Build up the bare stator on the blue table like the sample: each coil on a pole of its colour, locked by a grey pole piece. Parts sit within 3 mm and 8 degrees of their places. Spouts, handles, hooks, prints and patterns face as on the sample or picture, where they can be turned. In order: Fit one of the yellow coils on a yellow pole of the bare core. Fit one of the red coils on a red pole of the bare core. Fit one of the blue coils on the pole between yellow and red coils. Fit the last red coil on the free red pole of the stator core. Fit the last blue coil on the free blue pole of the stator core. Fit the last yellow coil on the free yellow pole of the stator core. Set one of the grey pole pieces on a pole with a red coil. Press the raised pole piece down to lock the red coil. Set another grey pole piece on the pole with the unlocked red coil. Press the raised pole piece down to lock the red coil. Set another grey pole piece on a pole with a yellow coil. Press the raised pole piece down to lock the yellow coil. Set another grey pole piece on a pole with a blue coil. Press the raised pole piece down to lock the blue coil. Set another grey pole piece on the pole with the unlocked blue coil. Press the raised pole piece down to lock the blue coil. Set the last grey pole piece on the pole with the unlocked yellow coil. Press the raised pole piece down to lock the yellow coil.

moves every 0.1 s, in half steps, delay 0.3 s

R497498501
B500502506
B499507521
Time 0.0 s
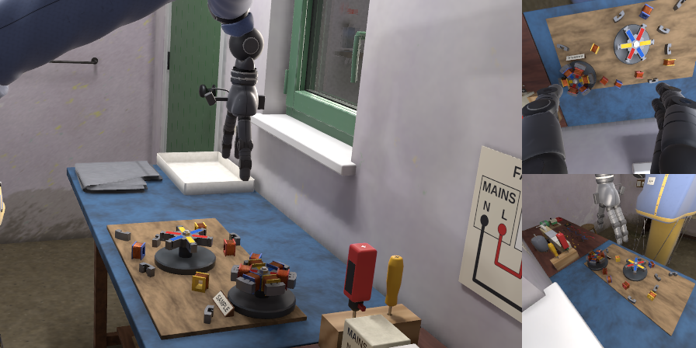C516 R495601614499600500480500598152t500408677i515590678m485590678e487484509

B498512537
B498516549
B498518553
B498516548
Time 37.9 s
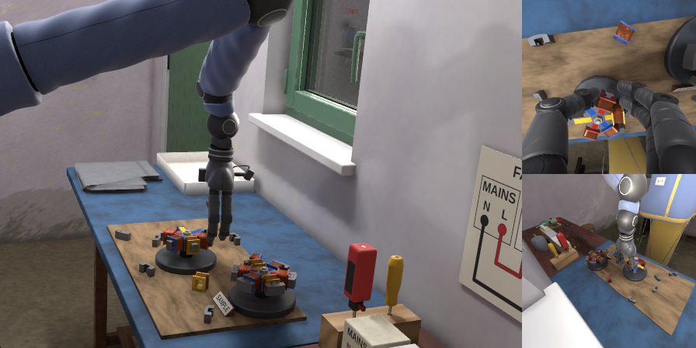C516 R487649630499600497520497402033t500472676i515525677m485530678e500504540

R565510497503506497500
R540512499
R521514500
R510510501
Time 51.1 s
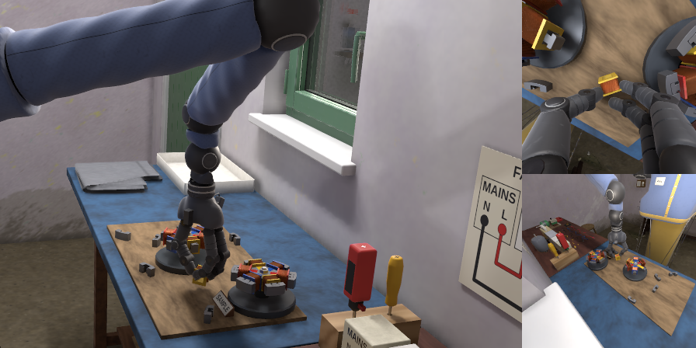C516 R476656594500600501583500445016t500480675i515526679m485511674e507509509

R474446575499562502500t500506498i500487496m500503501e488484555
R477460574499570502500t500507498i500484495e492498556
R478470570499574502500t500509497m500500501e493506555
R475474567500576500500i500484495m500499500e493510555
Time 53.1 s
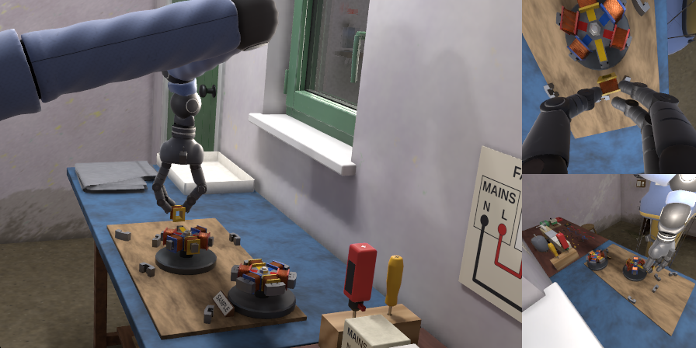C516 R457647657497600495400496495020t500478676i515525679m485516676e495521566

R500508494
Ri500485495
Rt500509497i500486496
hold
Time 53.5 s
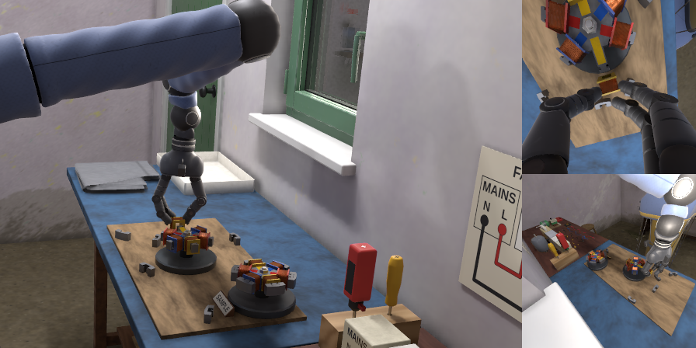C516 R457652655497600496400497495019t500478676i515524679m485515676e496524565

Rt500508497i500487496m500501500
Rt500507498m500502500
Ri500488496
Ri500487496
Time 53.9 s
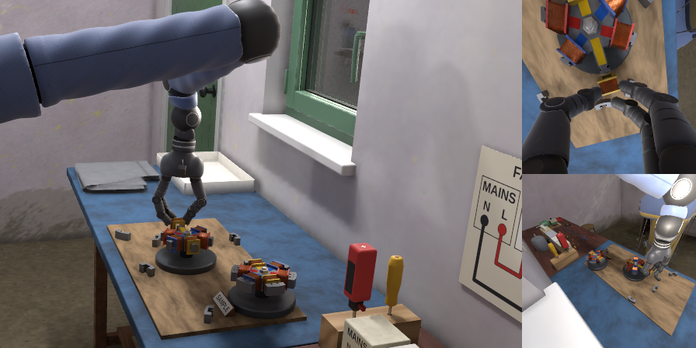C516 R457652655497600496400497495020t500478676i515525679m485515676e496524565

Ri500486496
R498498496
R501498490502502501500
R503498487
R503498487
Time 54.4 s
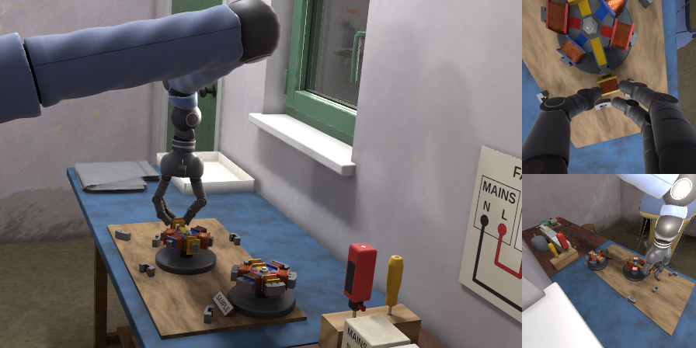C516 R457652655497600496400497495020t500477677i515524679m485516676e496524565

R506498484
R508500481
R509500476499500502500
R509498474
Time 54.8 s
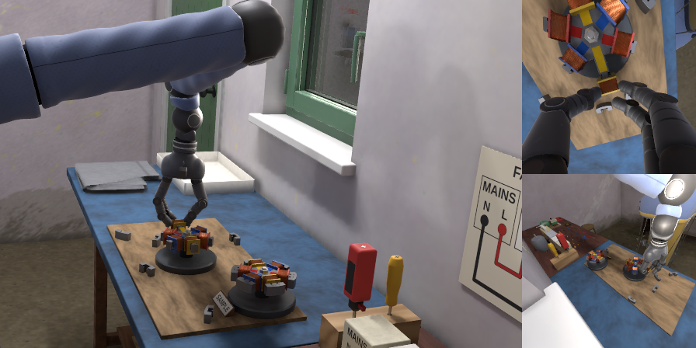C516 R459652651496600497400496496020t500477677i515524679m485516676e498524561

R507498477
R506498484
R501498493
hold
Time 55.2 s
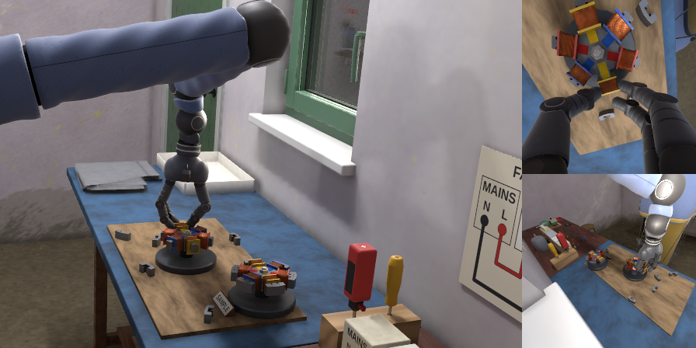C516 R461653646495600496400495496020t500477677i515524679m485516676e501524555

hold
hold
Rt500507498i500488496
R498498499
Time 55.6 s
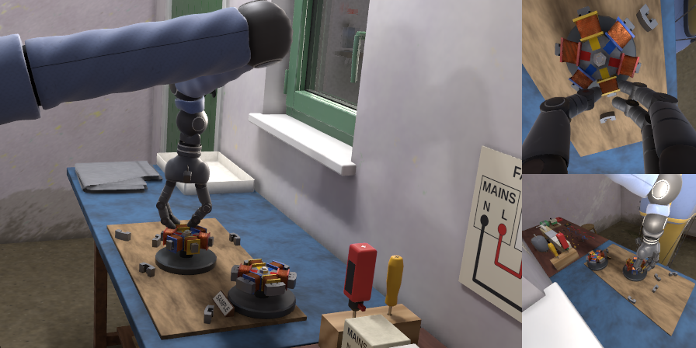C516 R461653645495600496400495496020t500477677i515524679m485516676e501524555

hold
hold
hold
Rt500505499i500490497
R497498500t500502499i500497499
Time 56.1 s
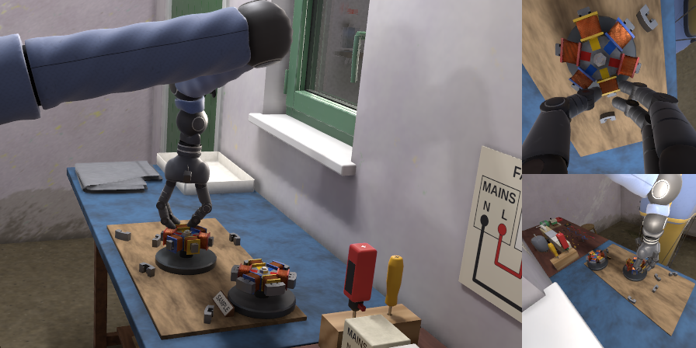C516 R461653645495600496400495496020t500477677i515524679m485516676e501524555

Rt500499500i500501500m500501500
R494494500t500498500i500502500m500502500
R493480496t500496500i500503500m500504500
R491464489500504500500t500496500i500504500m500505500e499478489
R483452467498520499500t500496499i500502499m500507501e505472470
R472452443498538499500m500506502e513480451
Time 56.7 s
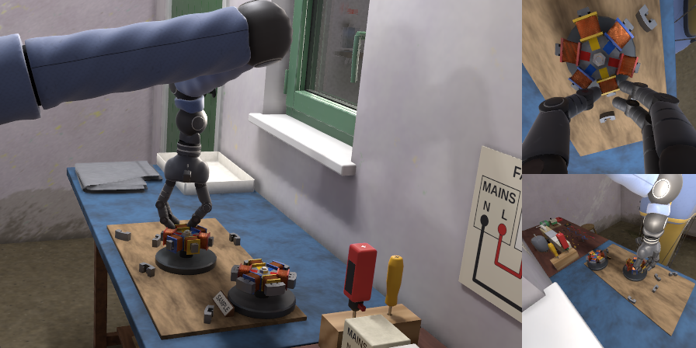C516 R461651645495600496400495496026t500474677i515526679m485518676e501523554

R467468430500556497500t500499500i500499499m500505502e519498443
R468490429498570496500e522512446
R467508433500574497500m500502501e519524456
R467518433501574496500e507490464
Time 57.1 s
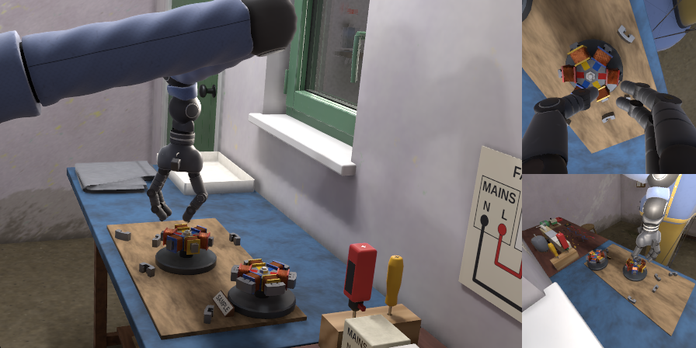C516 R456642633497600497403497523034t500470676i515528678m485525677e503518544

R469532435501568496500e503492474
R471542441500558497500m500501500e512522476
R478546458498538499500
R487540476500518500500
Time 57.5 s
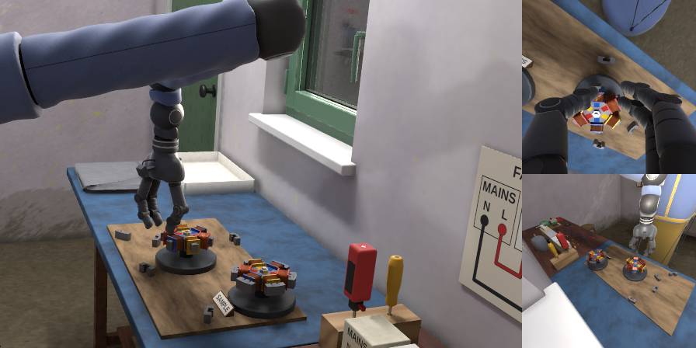C516 R450646618500600500429500571034t500471677i515528678m485527678e506518536

R493532489
R495520496
R497508500
hold
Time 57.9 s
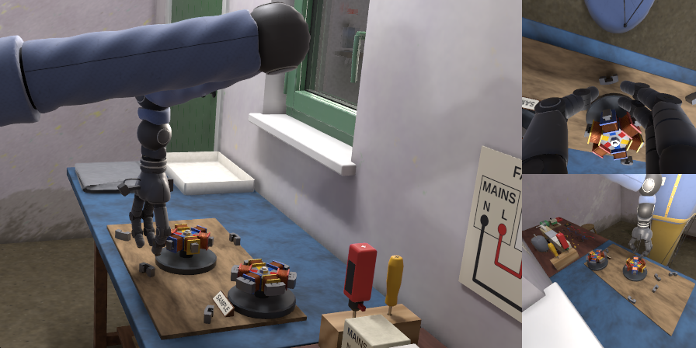C516 R447656612500600500444500583034t500471677i515528678m485527678e508526535

hold
R497498500
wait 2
R497512500t500493500i500507500m500508500
R497526500498500499500
R499536502
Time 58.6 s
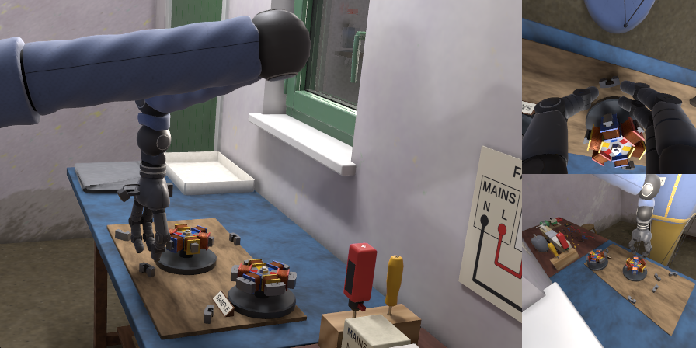C516 R447657611500600500443500582034t500471677i515528678m485527678e508527535

R499536502
R497530500501500498500
R497520500e503514500
R497508500
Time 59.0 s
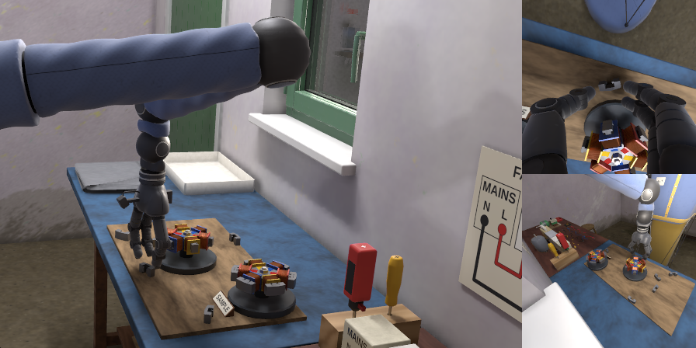C516 R447664611500600499443501582048t500464677i515534678m485535678e509533537

hold
hold
Rt500505500i500496500m500496500
Rt500511500i500489500m500488500
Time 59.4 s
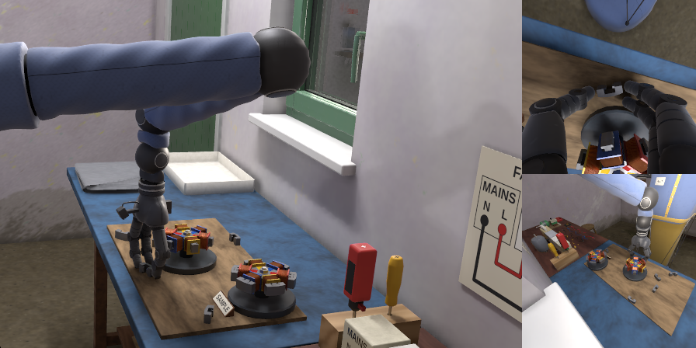C516 R447668611501600500443501582048t500464677i515535678m485535678e509535538

Rt500506498i500495499m500495499
Rt500503500i500498500m500498500
Rt500503499i500498499m500499499
Rt500512497i500490498m500491498
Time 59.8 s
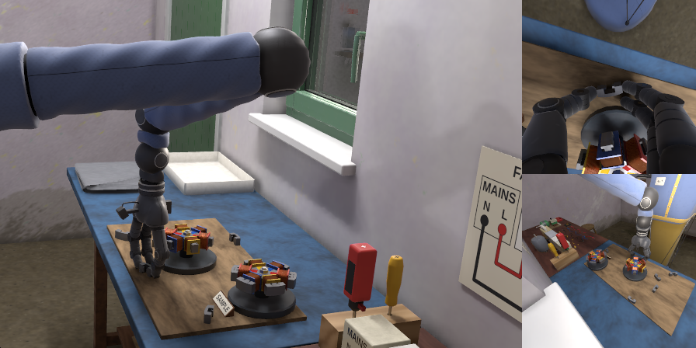C516 R447667611501600500443501582036t500470677i515530678m485528678e509535538

Rt500520493i500483495m500484496
Rt500524491i500479494m500483495
R499496502t500521492i500478493
R499480502t500519493i500475493
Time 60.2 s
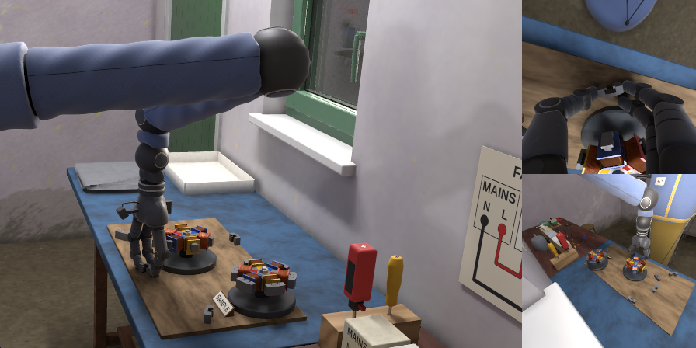C516 R447668611501600500443501582030t500473676i515531678m485521676e509535538

R499460504500498500500t500516494i500475493m500499500
R498436514500486500500t500514495i500478494m500501501
R498420524499470502500t500513496i500479494m500502501e486438501
R497428529497450500500t500512496m500503501e484438510
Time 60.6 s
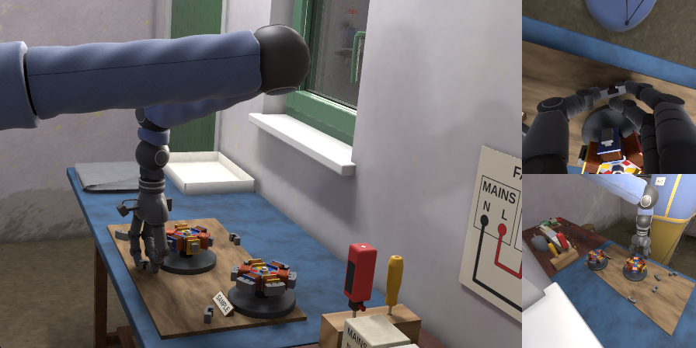C516 R447663612501600500443500582022t500477675i515533679m485510672e508532537

R497446531497432500500t500511496m500503501e486454514
R498464530499422502500t500510496m500503501e486464514
R501472527499420502500t500510497i500478494e486466514
R501476524499420502500e486470514
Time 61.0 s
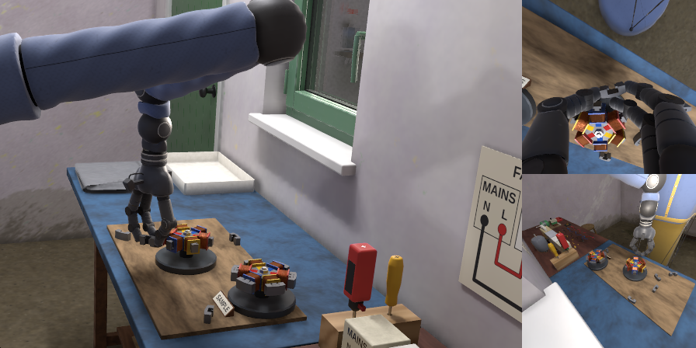C516 R447649617500600499417501556024t500476675i515533679m485513674e505519539

R499480526499422502500t500511497
R498484524499422502500
R499486526500420500500
R499490526500420500500e486478520
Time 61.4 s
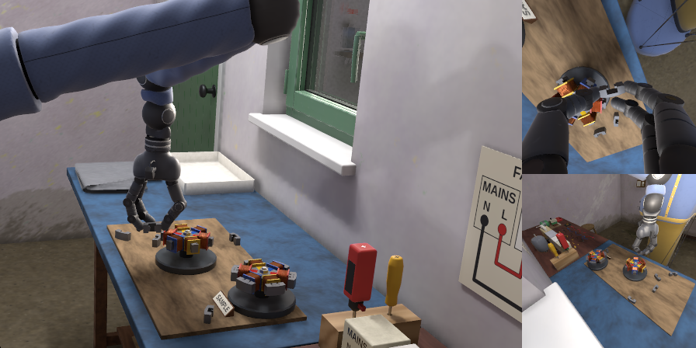C516 R447644622500600498400500506026t500475676i515532679m485514674e502513542

R498494524499422502500t500511496i500481494e485478521
R498496527500422503500m500501501e485482521
R499500526500424503500i500481495
R501506524502434501500
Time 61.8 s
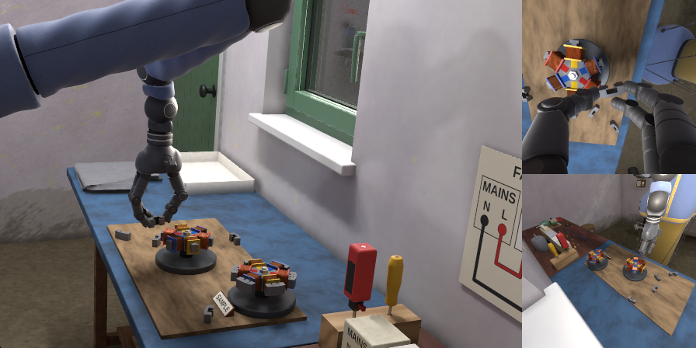C516 R448642628499600497419498441026t500475676i515532679m485514674e498506548

R502512523500450500500
R501516514500472500500
R499516507t500510497i500482495
R499510504
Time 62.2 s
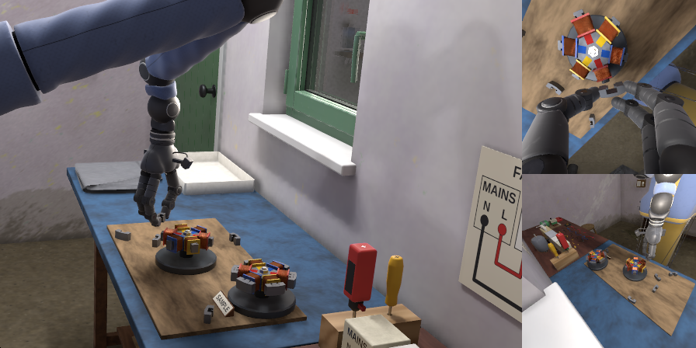C516 R448644634499600497457497410026t500475676i515532679m485515675e495505553

hold
hold
hold
hold
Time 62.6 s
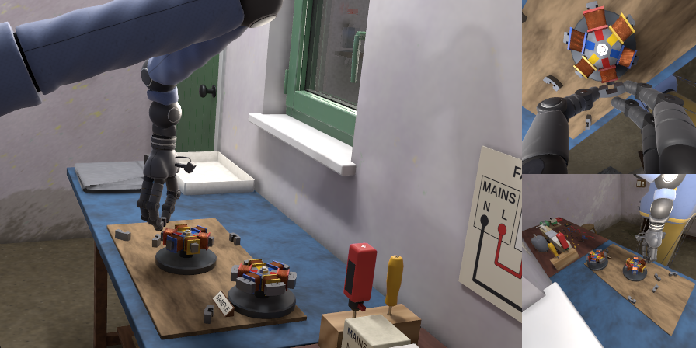C516 R449647635499600497461497408027t500474676i515532679m485515675e495507554

R498504499t500509497m500501500
R498510499
R497512500
R499510502500498500500t500510497
R502504501
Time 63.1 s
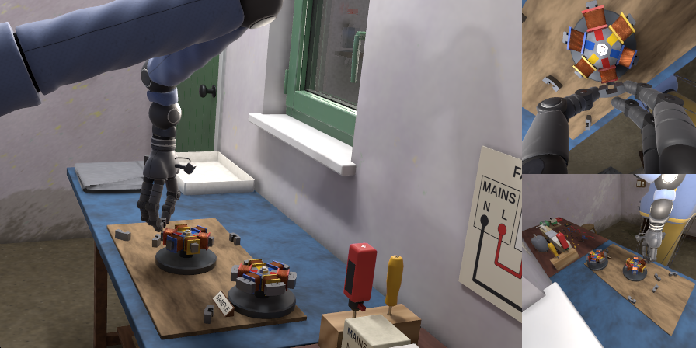C516 R449648634499600497460497408027t500474676i515532679m485516675e496508555

R503498500t500512496i500480494m500498499
hold
hold
Rm500499500
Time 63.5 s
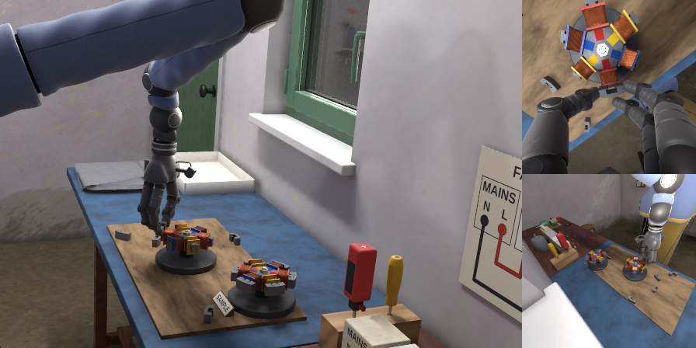C516 R449650635499600497461497408027t500474676i515532679m485516675e496509555

hold
hold
R494498500498500493500
R493498502496502489500e480486533
R492498504498502490500t500511497m500501500
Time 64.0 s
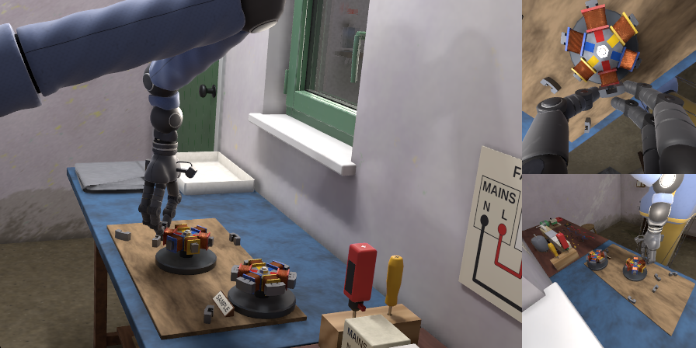C516 R449650634499600497461497408026t500474676i515532679m485514675e496509554

R496498502
R504500498
R507498498
hold
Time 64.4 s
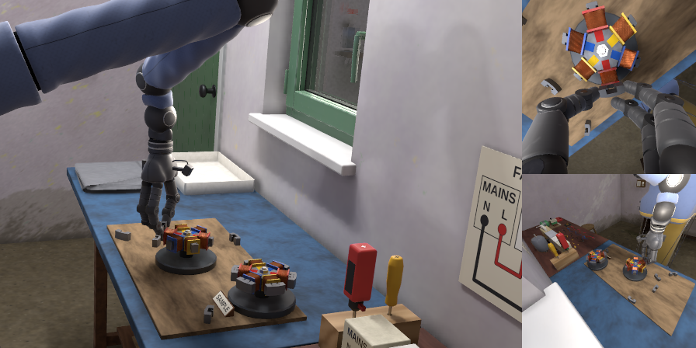C516 R449650635505600496460498408026t500474676i515532679m485515675e493506559

hold
hold
hold
hold
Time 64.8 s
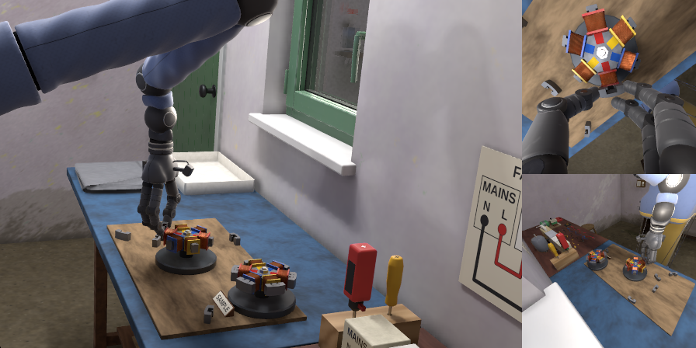C516 R450650634504600496460498408027t500474676i515532679m485515675e493506559

R499498502t500510497i500481495m500501501
R497500500500498497500
R497500500500498494500
R496502502500500494500
R496504502501500496500
R497506500t500509497i500483495
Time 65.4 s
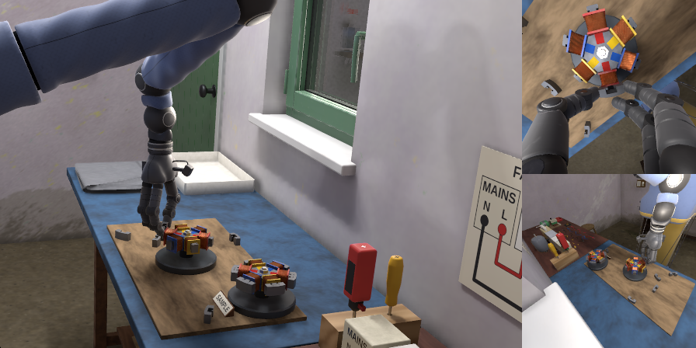C516 R450650634506600496461499408027t500474676i515532679m485516676e493506560

R497510500
R497514500
R497518500t500510498i500481495m500499500
R497522500t500512497i500480495m500497499
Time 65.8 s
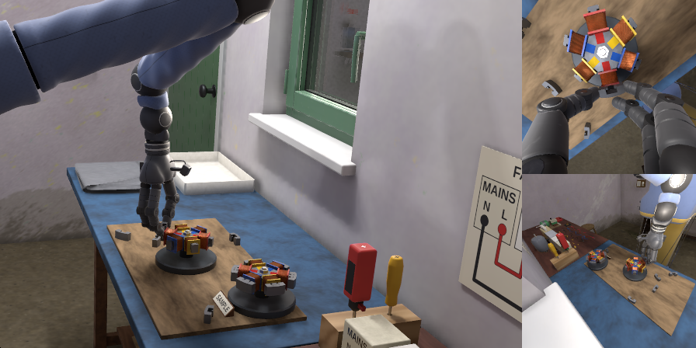C516 R449650634508600497461500408027t500474676i515531678m485516676e492506561

R497520500t500517494i500482496m500496498
R499518502500500500500
hold
Rt500516495i500480496
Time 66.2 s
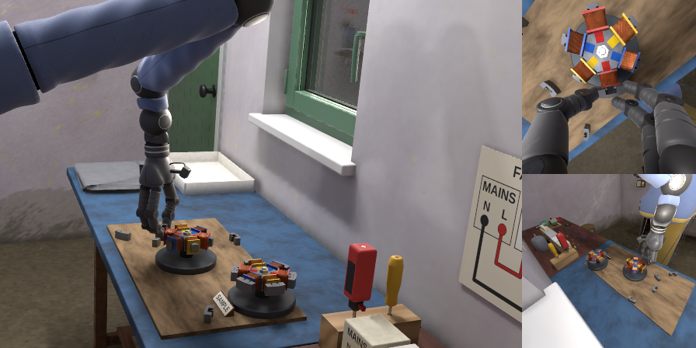C516 R449652634508600496461500408026t500474676i515531677m485515675e492507562

Rt500518494i500477495m500497499
Rt500519493
Ri500476495m500497499
hold
R497514497t500514496i500482497
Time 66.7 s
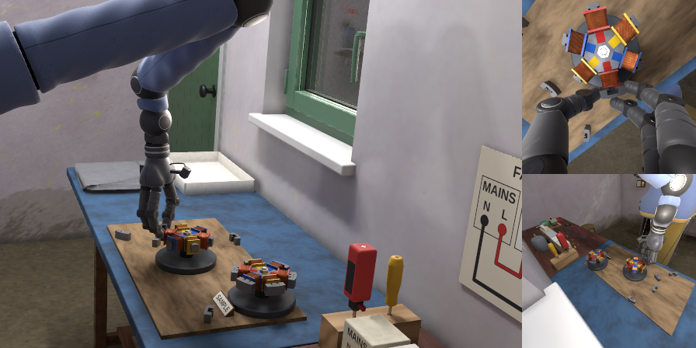C516 R449652635509600496461500408023t500477675i515533678m485511673e492507562

R497506497t500504499i500493499m500501500
R497500500t500499500i500500499
R499500502500500500500t500498500i500502500m500503501
R497496500t500497500i500502500m500504501
